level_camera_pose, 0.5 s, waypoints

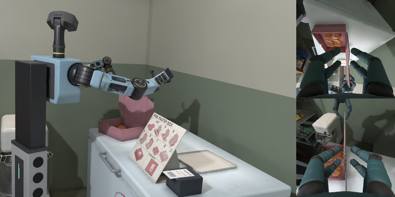R -4 310 2078, -58 55 61, 74 4 67, 23, tips 19 -19 131, 19 19 131, -19 20 131, -19 -19 131. L -203 348 2275, 41 82 -40, 74 -4 67, 23, tips 19 20 131, 19 -19 131, -19 -19 131, -19 19 131. Base. Camera 612, 1 17 99, 100 -6 0
R499577770442555561574504567023t500500500i500500500m500500500r500500500 L449587819541582460574496567023t500500500i500500500m500500500r500500500 B500500500

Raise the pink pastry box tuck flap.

R499577770442555561574504567006t500510500i500492500m500492500r500508500
